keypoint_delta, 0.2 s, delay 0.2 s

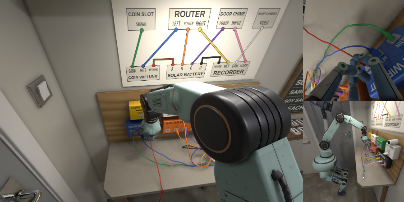R -4 548 465, -1 100 9, -13 -9 99, 13, tips 0 29 103, 7 3 145, -6 4 145. Base. Head -8 34. Camera 1428, 0 56 83, 100 0 0

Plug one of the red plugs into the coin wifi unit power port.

R508511507500500492498499509t500500500i481498488m519498488 B500500500 E500501
